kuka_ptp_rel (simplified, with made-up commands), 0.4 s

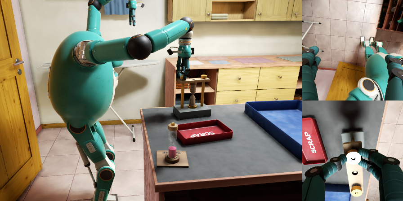R joints 88 76 -56 97 100 -103 -50, 467 -310 1075, 0 0 -100, -5 100 0, 20, tips 0 -19 145, 12 19 146, -12 17 146. L joints 17 138 25 96 -36 107 -62, 289 331 1297, 0 0 -100, 0 -100 0, 126, tips 0 75 145, 12 -74 147, -12 -74 147. Torso joints 475. Base. Camera 127 -1403 1355, 15 93 -34, 99 -16 -1

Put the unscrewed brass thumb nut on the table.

R: PTP_REL {A1 -1.78, A2 -1.02, A3 2.89, A4 -0.22, A5 -1.00, A6 -1.62, A7 -38.20}
R: GRIP(4.8)
R: SET_thumb({thumb_x 0.0, thumb_y 2.1, thumb_z -0.8})
R: SET_index({index_x 0.0, index_y -1.5, index_z -0.1})
R: SET_middle({middle_x 0.0, middle_y -1.3, middle_z -0.1})
L: PTP_REL {A1 -0.08, A2 0.03, A3 0.01, A4 -0.05, A5 0.00, A6 -0.03, A7 -0.05}
